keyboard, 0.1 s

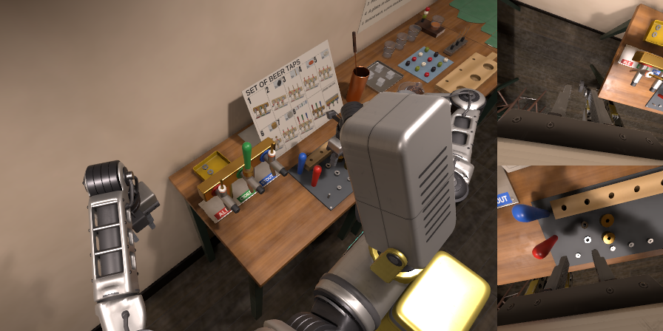R 277 931 665, 0 100 0, 76 0 65, 44. L -255 700 311, 0 100 0, 72 0 70, 34. Base. Camera 1052, -2 82 57, 100 3 0

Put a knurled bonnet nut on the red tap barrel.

R> d15 f13 w11
